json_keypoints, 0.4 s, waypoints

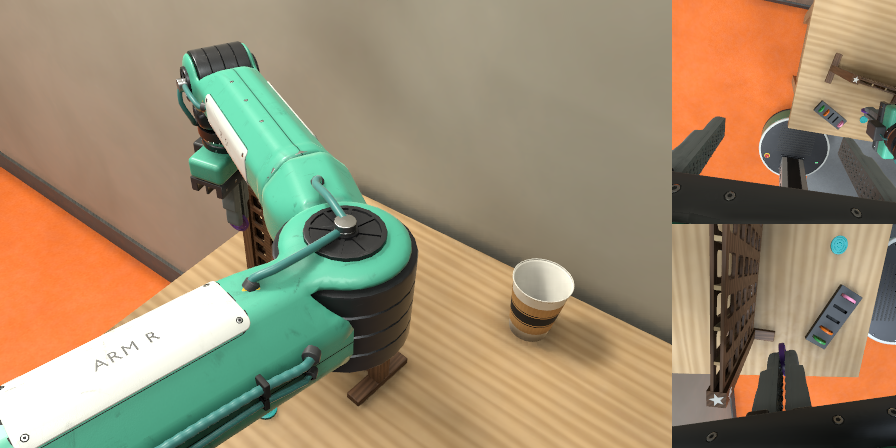R 648 -24 237, 0 0 -100, -98 -21 0, 4. L 689 209 515, 0 0 -100, 0 -100 0, 110. Camera 213 -533 804, 59 46 -67, 62 -79 0
{"right": {"points": [648.7, -24.5, 357.2, 659.9, -21.6, 237.1, 636.5, -26.5, 237.2]}, "left": {"points": [688.8, 209.3, 634.9, 688.7, 144.3, 514.9, 688.5, 274.3, 515.0]}}

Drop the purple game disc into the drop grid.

{"right": {"points": [698.8, -31.0, 396.1, 708.7, -31.2, 276.1, 688.6, -29.9, 276.1]}, "left": {"points": [688.7, 209.5, 634.9, 688.7, 144.5, 514.9, 688.5, 274.5, 514.9]}}
